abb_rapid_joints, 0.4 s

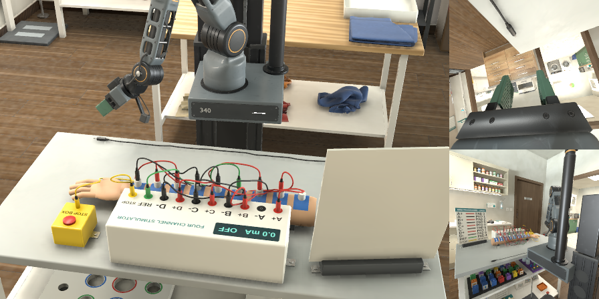R joints 40 23 136 -102 40 -20, 285 -338 131, -8 -74 -67, 97 -21 11, 44. Torso joints 518. Base. Camera 1871 183 1035, -83 -8 -54, -10 99 0
MoveAbsJ [39.6,22.7,135.6,-102.2,39.6,-20.1], vmax, fine, tool0;
g_MoveTo 44.2;
Set_torso [517.7];
Set_base [0.0,0.0,0.0];

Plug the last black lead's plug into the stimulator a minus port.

MoveAbsJ [40.9,38.7,133.9,-122.6,53.2,-7.0], vmax, fine, tool0;
